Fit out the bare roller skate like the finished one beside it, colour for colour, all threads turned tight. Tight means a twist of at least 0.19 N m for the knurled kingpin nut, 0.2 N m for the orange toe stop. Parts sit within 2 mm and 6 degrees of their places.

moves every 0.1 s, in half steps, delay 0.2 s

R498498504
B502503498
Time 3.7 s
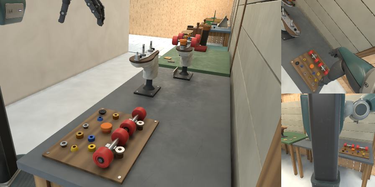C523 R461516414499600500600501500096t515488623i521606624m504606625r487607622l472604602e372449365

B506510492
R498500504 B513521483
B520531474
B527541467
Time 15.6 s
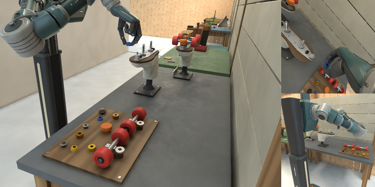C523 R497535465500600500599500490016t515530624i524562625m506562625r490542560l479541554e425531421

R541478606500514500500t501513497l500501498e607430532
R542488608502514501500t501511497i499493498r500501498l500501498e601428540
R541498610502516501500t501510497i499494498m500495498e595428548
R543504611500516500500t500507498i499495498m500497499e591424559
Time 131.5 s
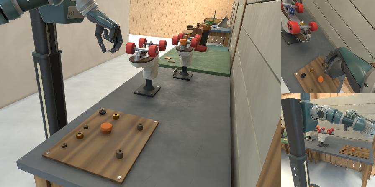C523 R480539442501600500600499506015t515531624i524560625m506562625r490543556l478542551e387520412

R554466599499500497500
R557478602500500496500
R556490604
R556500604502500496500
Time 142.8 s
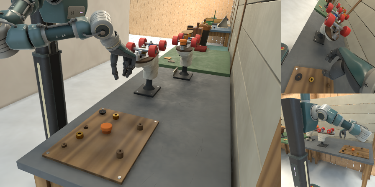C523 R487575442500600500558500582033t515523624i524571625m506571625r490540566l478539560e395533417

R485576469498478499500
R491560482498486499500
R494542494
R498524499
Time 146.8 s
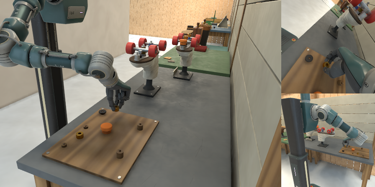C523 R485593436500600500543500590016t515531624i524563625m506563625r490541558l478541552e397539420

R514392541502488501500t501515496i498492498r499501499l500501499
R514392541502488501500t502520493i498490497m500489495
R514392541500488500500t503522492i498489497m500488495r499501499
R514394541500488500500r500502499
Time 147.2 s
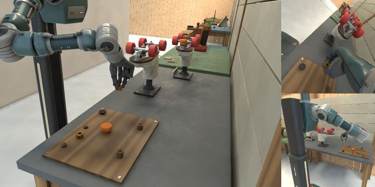C523 R488572443500600500536500593017t515531624i524562625m506563625r490542557l478542551e403534418

R516394542500488500500t502521493i498490497m500489496
R518396548500488500500t502519493
R520402556500488500500t502518494i498491497m500490496
R523410564502488501500t502517495i499492497
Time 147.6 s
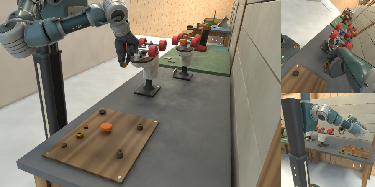C523 R492551451500600500528500596016t515531624i524562625m506563625r490543556l478542551e413530417

R526418575502486501500t502515495m500491496
R532432585500486500500i499493497
R536446594500488500500m500492497
R540462600500490500500t502517495i498493498m499491496
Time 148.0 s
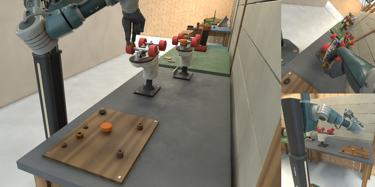C523 R497534465500600500519500598017t515531624i524562625m506563625r490543556l478542551e430526421

R540476605500490500500t503521493i498491497m499489495
R541490606500490500500t503523492i498489497m499488495
R542498608500490500500
R543502607500490500500
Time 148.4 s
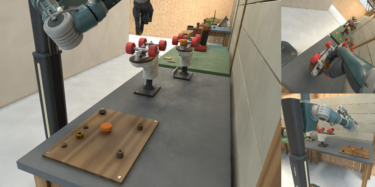C523 R506529485500600500512500599016t515531624i524563625m506563625r490543556l478542551e447525430

R541504606501490498500t502521492m500489495
R539506602501492498500t502520493i498490496
R536508594501492498500t502519494i498491497m500490496
R527512573t502518494m500491496
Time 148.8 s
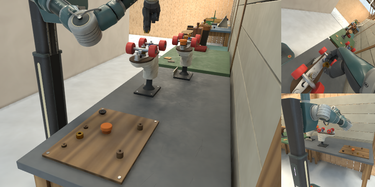C523 R515530506500600500505500600016t515531624i524562625m505563625r490543556l478542551e461524443

R518518551500496500500t502517494e519490524
R507520524i499492497e504488500
R502514510e498490490
R498508504t502518494i499491497e496498491
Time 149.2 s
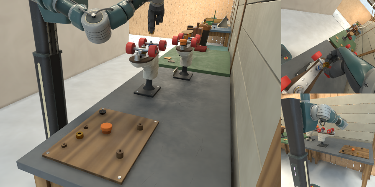C523 R520533517499600499502501600016t515531624i524562625m505563625r490543556l478542551e466522449

R499502502501500498500t502521493i498490497m500490496
Rt502522492i498489496m500489495
hold
hold
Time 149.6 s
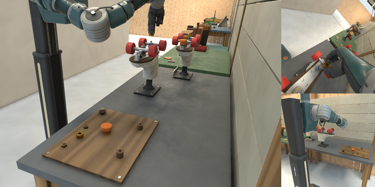C523 R520534517500600500502500600016t515531624i524562625m505563625r490543556l478542551e465521448

Rt503521493i498490497
hold
hold
R498510504
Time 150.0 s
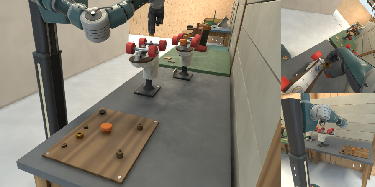C523 R520534517500600500502500600016t514531624i524562625m506563625r490543556l478542551e465521448

R498520504t503519494i498491497m500490496
R499526502m500491496
R499524502t503518494
R499518502501500498500
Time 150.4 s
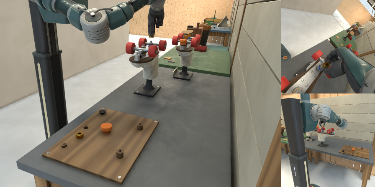C523 R520538517500600500502500600016t515531624i524562625m506563625r490543556l478542551e464523448

R498510504
R498506504
R498506504
R498508504
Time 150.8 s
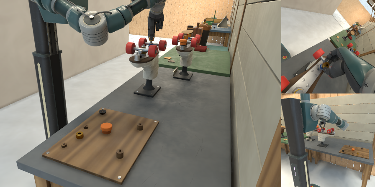C523 R520540517501600501502499600016t515531624i524562625m506563625r490543556l478542551e463525448

R499506502
R499504502
hold
hold
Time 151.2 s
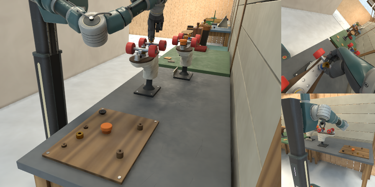C523 R520542517501600501502499600016t515531624i524562625m506563625r490543556l478542551e463525448

Rt502519493i498490497
Rt502523491i498488496m500488495
R498500504499502502500t504533485i497483493m500484492
R497500505499506502500t504534484i497482493m500482492
R497500505499514502500t504534484
R497500505500528500500m499483492
R498500504500558500500t504532485i497483493
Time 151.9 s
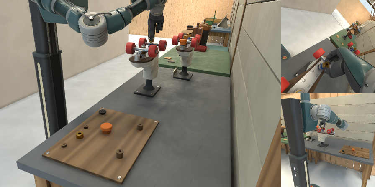C523 R520542517500600500506500600015t515532624i524562625m506563625r490543556l478542551e463526448

R498500504498588499500t505530487i497486495m499485493
R500500504500604500500t505528489i498487495m500486494
R501500503500608500500t505526490
R501500503502610501500t505525490i498488495m500487494
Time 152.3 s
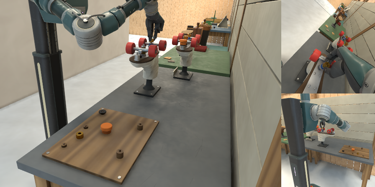C523 R519542517500600500563500578015t514532624i523562625m505563625r490543556l478542551e458528443

R501500503500610500500t504523491i498488496m500488495
R501500503500610500500t504522492i498489496
R501500503500610500500t504524491i498488496e538496552
R500500504502608501500t504526490i497487495m500487494e550456542
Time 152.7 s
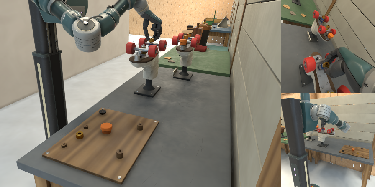C523 R519542517500600500597500522015t514532624i524562625m505563625r490543556l478542551e460530447

R498500504499608502500e560420536
R498500504499602502500e563390536
R500500504499596502500t505527489i498486495m500486494e558362535
R498500504500596500500e550338542
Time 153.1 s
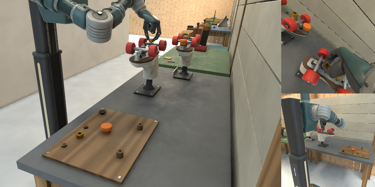C523 R520542518500600500587500451015t514532624i523562625m505563625r490543556l478542551e471517455

R498500504500602500500t505528488m500485493
R498500504502608501500
R498500504501610503500e517404575
R496500503501608503500i497485495e510422571
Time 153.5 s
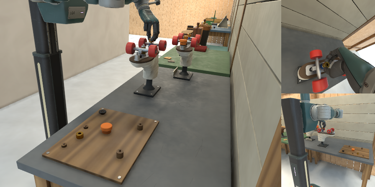C523 R520542517500600500536500407015t514532624i524562625m506563625r490543556l478542551e479489465

R496500503502608501500e507452563
R496500503502590501500e502468547
R493500505501562503500e495440552
R493500505502542501500e485408567
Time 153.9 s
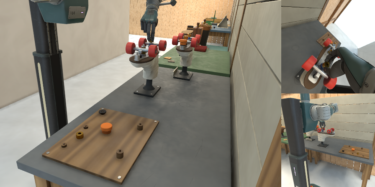C523 R520542517500600500465499406015t515532624i524562625m506563625r490543556l478542551e481477478

R495500504501534498500t504527489i498486494m500487494e480414568
R495500504503530499500e482444559
R495500504502524501500e489470542
hold
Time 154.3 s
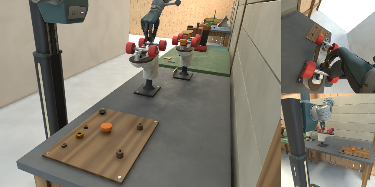C523 R520542517500600499441500419015t516532624i524562625m507563625r490543556l478542551e477462490

Rt504528488i496485494m499485493
hold
hold
R495498504t502520493i498489497m499490496
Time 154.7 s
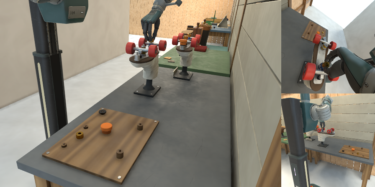C523 R520542517500600499436500423016t516532624i523562625m507563625r490543556l478542551e477460493

R496498503502496501500t500505499i500497499m500498499
R495496502502490501500t500499500i501500500m500501500
R495494502500476500500t500499500i500501500m500501500e501502485
R495494502500444500500t500498500i500502500m500502500e505512462
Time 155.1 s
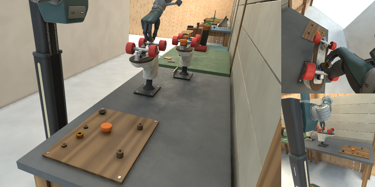C523 R520542517500600500438500421018t516530624i524564625m507564625r490543556l478542551e477459493

R496496500500412500500t500498500i500502500m500502500e508526434
R497498501500396500500t499494500i500504500m500505500r500499502l500499501e508540416
R500500500500392500500i500505500m500504500r500498505l501498505e508556409
R500500500499392497500r500499504l500498503e502562406
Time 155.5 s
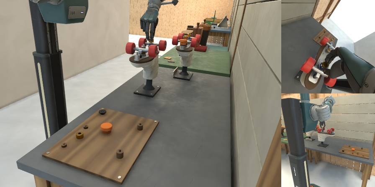C523 R519541517499600500495500400027t515526624i524568625m507568625r490543557l478542551e477463481

R500500500499392497500t500499500i500501500r500498506l501498506
R499498502499392497500r500499505e478508418
R499496502499392497500l501499504
R497498501499392497500r500500502
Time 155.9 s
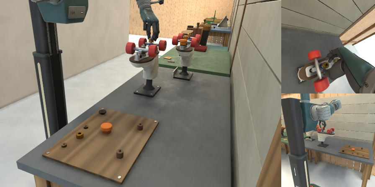C523 R520541517499600500557500418031t515524624i524571625m507570625r490541563l479539557e475470464

R500498500498392499500r500500502l500500501
R499500502500392500500
R499500502500392500500e449514416
R500500500500396500500
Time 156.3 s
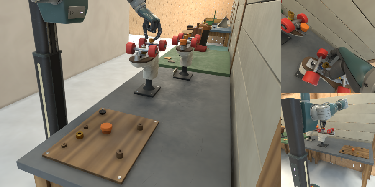C523 R520541517499600500598500480031t515524624i524570625m507570625r490541566l479539559e467471447

R500500500500400500500e458510444
R502500501501408498500
R501498503503418499500
R501498503502424501500
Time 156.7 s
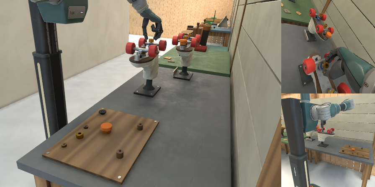C523 R519541517500600499588501548031t515524624i524570625m507570625r490541566l479539559e459473435

R501498503500426500500e500552487
R502500501498424499500e507588490
R500502500500420500500
R499502502500408500500
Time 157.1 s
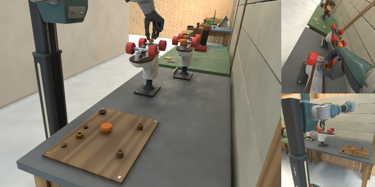C523 R520541517500600499552500585031t515524624i524570625m507570625r490541566l479539559e458483432

R498500504500402500500e539576546
R497500505500412500500
R498502504500430500500
R499502502499452497500
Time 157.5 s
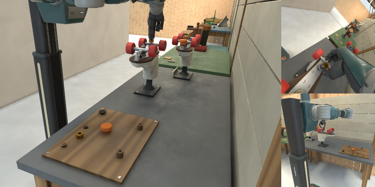C523 R520541517499600500493499600031t515524624i524570625m507570625r490541566l479539559e465498439

R497508501499468497500
R497506501498484499500
hold
hold
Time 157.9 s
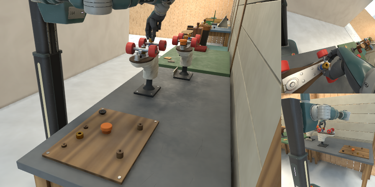C523 R519542517500600501468499595031t515524624i524570625m507570625r490541566l479539559e468499444

hold
Rt500504500i500495500m499495500
R500500504500502500500
R500500504500504500500t500504500i499495500m500495500
R498500504500506500500t500504500i499495500m500495500
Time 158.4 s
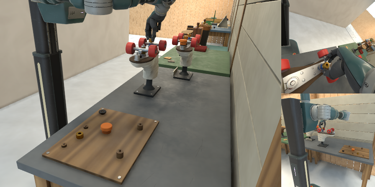C523 R520542517500600500468500595025t515526624i524567625m506566625r490541566l479539559e468499444

R497498501500514500500i500495500m500495500
R499498502500528500500t499500500i500499500m500499500
R499500502500562500500t502516495i499494497m500493496r500500498l500500499e469488456
R499500502500592500500t504531487i497486494m499486492r500500497l501500497
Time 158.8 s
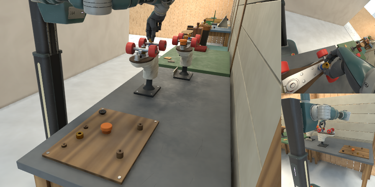C523 R520542517500600500478500597020t515528624i524563626m506563626r490541566l479539559e467499442

R497498501501600498500t506540480i497481492m499482490e456450443
R496496503501592498500i497480492m499482491r500500497l501501497
R497496505500586500500t507538481i497478492m499481491r500500497l501501497
R497496505502584501500m498480490
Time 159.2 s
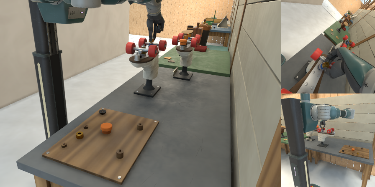C523 R520542517500600500539500592015t514532623i523563625m507562624r490541563l479539556e459491432

R497496505500584500500i497479492r500500497l500500498e498484499
R497496505500586500500t507534484i498481492m501484492l500500498
R499498506500592500500t506529488i498483494m505493497r500501497l500500498
R499498506500596500500t505525490i498485494m505496498l500501498
